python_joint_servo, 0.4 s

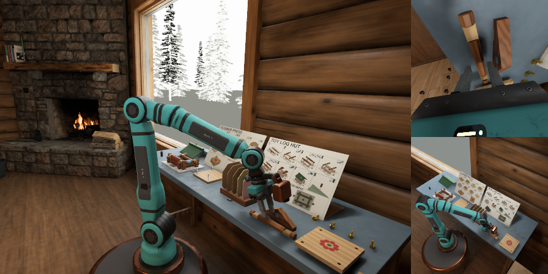R joints 61 -13 124 -5 48 35, 298 -459 58, 10 -33 -94, 99 -3 12, 36. Base. Camera -448 -938 540, 63 74 -21, 76 -64 3
arm.servo_j([1.065, -0.221, 2.173, -0.091, 0.846, 0.609])
arm.gripper.move(0.036)
base.move(0.000, 0.000, 0.000)

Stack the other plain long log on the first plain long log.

arm.servo_j([1.070, -0.178, 2.203, -0.095, 0.772, 0.613])
